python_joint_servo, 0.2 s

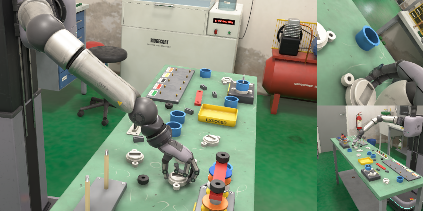R joints 106 67 37 72 -64 -19 -7, 539 -446 19, 0 0 -100, 100 -3 0, 44, tips 13 12 105, 20 68 105, 5 68 105, -8 34 53. Torso joints 818. Base. Camera 552 -1277 576, -8 91 -40, 99 12 6
arm.servo_j([1.842, 1.171, 0.645, 1.259, -1.123, -0.331, -0.123])
arm.gripper.move(0.044)
arm.move_thumb(0.013, 0.012, 0.105)
arm.move_index(0.020, 0.068, 0.105)
arm.move_middle(0.005, 0.068, 0.105)
arm.move_ring(-0.008, 0.034, 0.053)
torso.move(0.818)
base.move(0.000, 0.000, 0.000)

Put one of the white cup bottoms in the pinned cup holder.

arm.servo_j([2.034, 1.223, 0.577, 1.421, -1.282, -0.411, -0.032])
arm.gripper.move(0.029)
arm.move_thumb(0.014, 0.028, 0.102)
arm.move_index(0.019, 0.058, 0.105)
arm.move_middle(0.005, 0.057, 0.103)
arm.move_ring(-0.008, 0.034, 0.051)
